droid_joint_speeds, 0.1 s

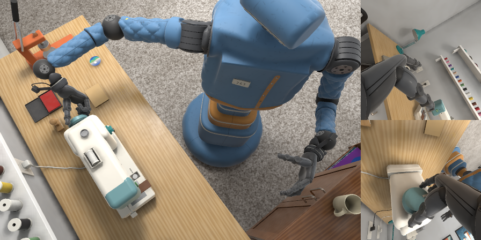R joints -37 70 55 70 124 -94 143, 367 -640 211, 88 44 -21, -42 48 -77, 62, tips 17 -7 124, 28 100 125, 6 43 74, -13 40 67. L joints 2 20 -7 134 52 -32 76, 467 113 293, 26 -95 17, -97 -25 7, 96, tips 17 13 122, 29 -106 124, 6 -107 125, -18 -107 121. Torso joints 327. Camera 645 -211 1180, -33 -5 -94, -15 99 0

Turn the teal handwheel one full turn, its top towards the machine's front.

[0.00, 0.00, 0.00, 0.00, 0.00, 0.00, 0.00, 0.41, 0.000, 0.020, 0.000, -0.010, -0.020, 0.000, 0.000, 0.000, 0.000, 0.000, 0.000, 0.000, 0.00, 0.00, 0.00, 0.00, 0.00, 0.00, 0.00, 0.00, 0.000, 0.000, 0.000, 0.000, 0.000, 0.000, 0.000, 0.000, 0.000, 0.000, 0.000, 0.000, 0.000]
